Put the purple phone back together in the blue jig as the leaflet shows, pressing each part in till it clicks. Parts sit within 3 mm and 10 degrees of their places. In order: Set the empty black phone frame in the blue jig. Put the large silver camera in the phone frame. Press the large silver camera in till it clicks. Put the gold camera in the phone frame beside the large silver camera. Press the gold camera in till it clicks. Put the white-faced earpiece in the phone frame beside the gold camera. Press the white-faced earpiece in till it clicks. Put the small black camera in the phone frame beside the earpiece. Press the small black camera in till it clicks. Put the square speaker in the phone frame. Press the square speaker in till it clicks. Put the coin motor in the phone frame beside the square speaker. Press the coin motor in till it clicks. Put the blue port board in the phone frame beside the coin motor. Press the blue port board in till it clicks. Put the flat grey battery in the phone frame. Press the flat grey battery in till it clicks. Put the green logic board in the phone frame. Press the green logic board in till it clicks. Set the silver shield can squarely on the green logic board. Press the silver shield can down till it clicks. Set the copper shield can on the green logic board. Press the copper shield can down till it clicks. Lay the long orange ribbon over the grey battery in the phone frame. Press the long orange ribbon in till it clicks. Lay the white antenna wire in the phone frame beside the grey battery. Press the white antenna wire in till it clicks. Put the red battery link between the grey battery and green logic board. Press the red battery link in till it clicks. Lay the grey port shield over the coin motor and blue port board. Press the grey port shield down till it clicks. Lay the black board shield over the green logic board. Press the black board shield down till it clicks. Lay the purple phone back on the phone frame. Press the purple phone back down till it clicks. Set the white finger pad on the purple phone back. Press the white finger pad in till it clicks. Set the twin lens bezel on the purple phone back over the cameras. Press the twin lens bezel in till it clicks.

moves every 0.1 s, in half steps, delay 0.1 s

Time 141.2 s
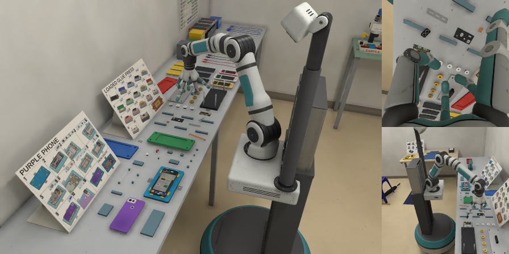C535 R503727652500600499436500577041t500471633i610464632m517523633r483523633l387464629e555631571

R503510508
hold
R501498496501500501500
hold
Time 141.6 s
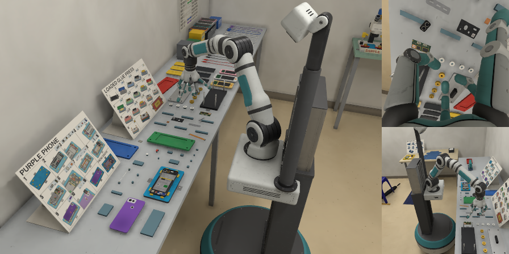C535 R504730655500600500437500578041t500471633i610464632m517523633r483523633l387464629e554633574

R501498499
hold
hold
R500500497
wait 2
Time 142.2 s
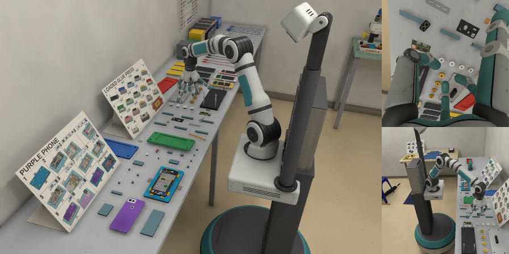C535 R503731655500600500437500578041t500471633i610464632m517523633r483523633l387464629e554633574

hold
R495506482500500503500
R490520464497500506500
R487544455495500512500
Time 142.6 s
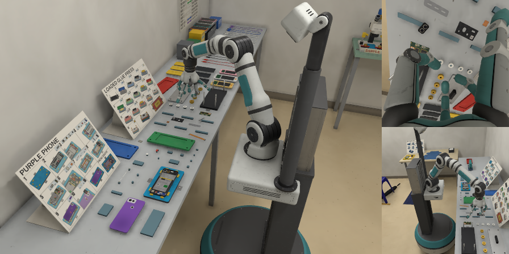C535 R502732652498600500437499578041t500471633i610464632m517523633r483523633l387464629e554633573

R487566455494500519500
R488580459493500523500
R493580466492500520500
R496566478494500516500
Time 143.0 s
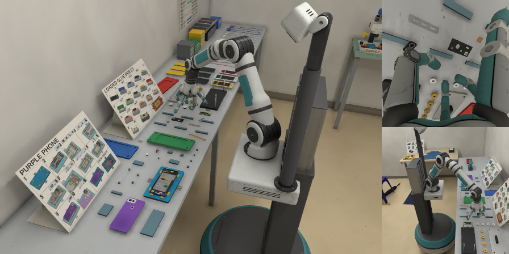C535 R499747643485599494438495578041t500472633i610464632m517523633r483523633l387464629e555632572

R498548487496500510500
R500528494
R500512497500500503500
hold
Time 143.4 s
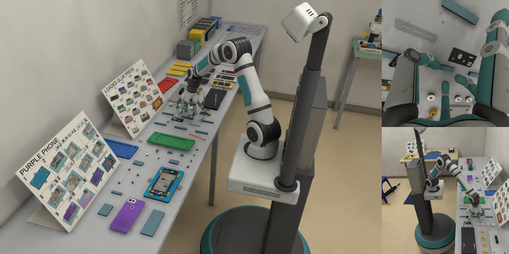C535 R498757641480598492438493578041t500472633i610464632m517523633r483523633l386463628e554635576

Rl501500501
Rl502500502
R503500500
R504500498
R514502491l502501502
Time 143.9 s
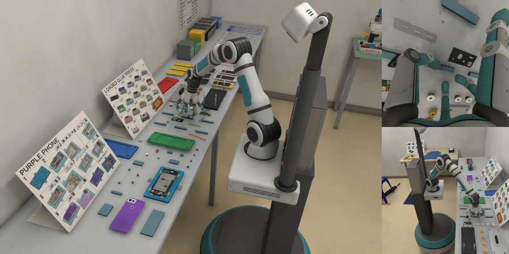C535 R498757641480598492438493578041t500471633i610464632m517523633r483523633l386463628e554635576

R527502482
R543500474
R552500469l503500503
R547500472
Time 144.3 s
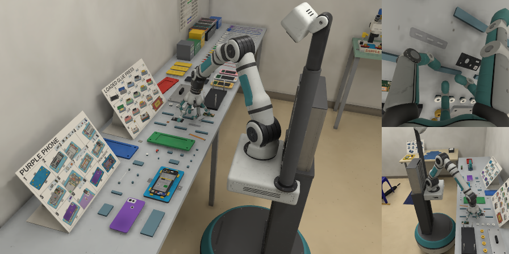C535 R505757637480598493438493578041t500471633i610464632m517523633r483523633l386464628e556632574

R534502477
R519502488
Rl504499503
Rl504499503
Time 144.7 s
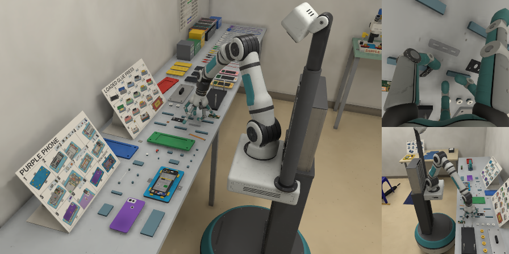C535 R511757634480598493438493578041t500471633i610464632m517523633r483523633l386463628e560629570

R501500499
Rl503500502
Rl503501503
hold
R501490499l503502503
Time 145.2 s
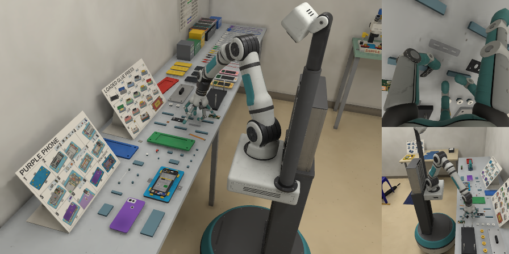C535 R511757634480598493438493578041t500471633i610464632m517523633r483523633l387462628e560629570

R501478499
R506470500501506496500
R513466501504512487500l498500499
R527472503506522478500
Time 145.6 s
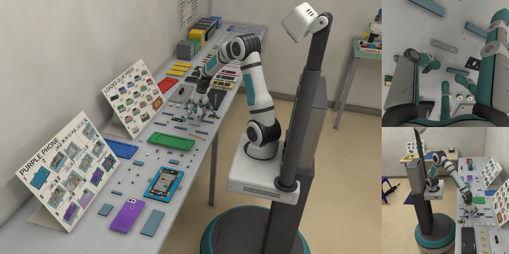C535 R512753634482598494440494580041t500471633i610464632m517523633r483523633l390464631e561628568

R543484506507536471500
R564492510503556476500l499500499
R584496514501572487500
R594498515500578494500
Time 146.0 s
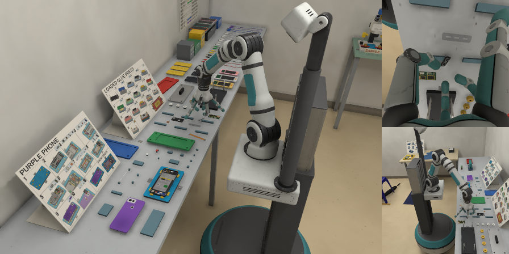C535 R523749636498600500469500595041t500471633i610464632m517523633r483523633l388464630e562626565

R591498516500574497500
R577504511501564499500
R560508509500550500500
R538516505500532500500
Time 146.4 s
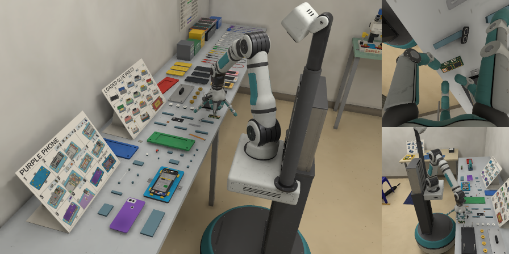C535 R541750639500600500521500598041t500471633i610464632m517523633r483523633l387464629e568624564

R521524503501516499500
R508520500500506497500
hold
R500498500500500500500
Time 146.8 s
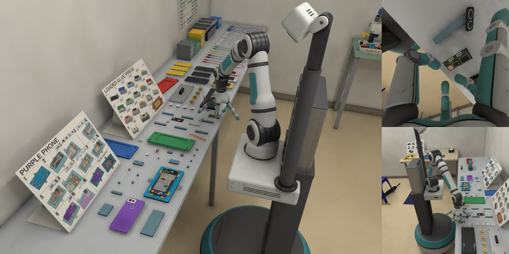C535 R545754640501600500532500595041t500471633i610464632m517523633r483523633l387464629e569625566

hold
R499498501
R488504508
R478512515
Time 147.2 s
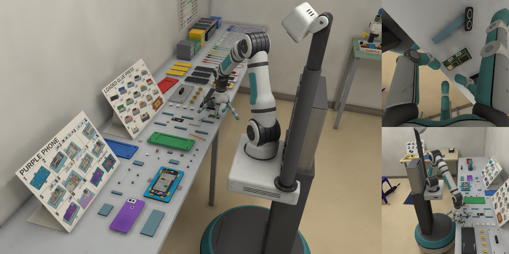C535 R545754640500600500532500595041t500471633i610464632m517523633r483523633l387464629e569625567

R474524517
R477532517
R485530511
R493522505
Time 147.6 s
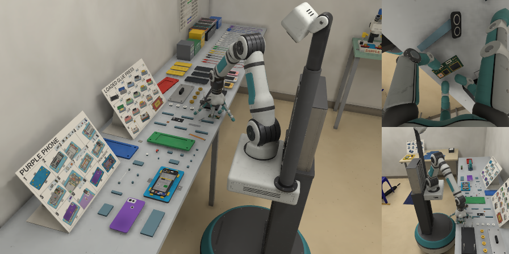C535 R540760644501600500532500595041t500472633i610464632m517523633r483523633l387464629e566629572

R497510500
hold
R501500499
hold
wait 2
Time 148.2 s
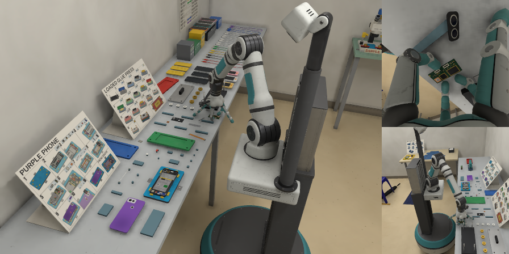C535 R539762645500600500532500595041t500472633i610464632m517523633r483523633l387464629e565630575

Rt500503500i503499497m498497500r502497500
Rt500505500m497496500r503496500
Rt500505500
Rt500505500m497496500r503496500
Rt500499500m500499500r501500500
Rt500502498i502499498m499498498r502498498l502500502
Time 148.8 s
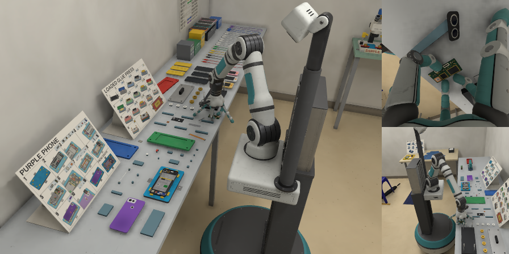C535 R539762645500600500532500595033t500476633i610464632m514520633r486520633l387464629e565630575

Rt500503497i499500501m498497497r502497497l506502505
Ri496501503
Rt500504498i495502504l506502505
Ri494502505m499497499l506502505
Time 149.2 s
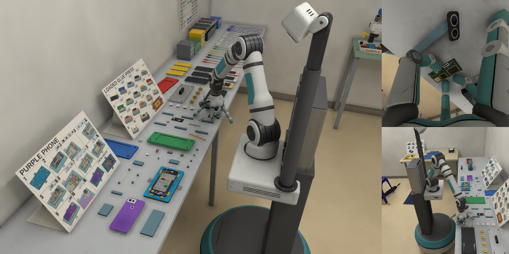C535 R539762645500600500532500595032t500476632i608465633m514520632r486520632l393465634e565630575

Ri494502505l506502505
Ri494502505l506502504
Ri495502504l506502504
R501496499
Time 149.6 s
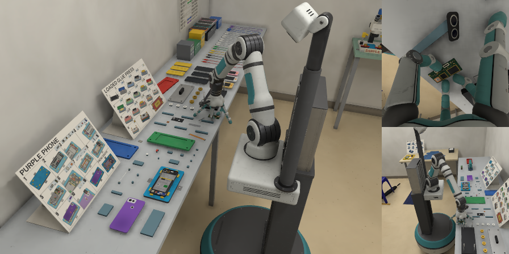C535 R539762645500600500532500595032t500476633i607465635m514520633r486520632l399467639e565630575

R501488499r501496499l506502503
R498476493
R490462478
R479452454
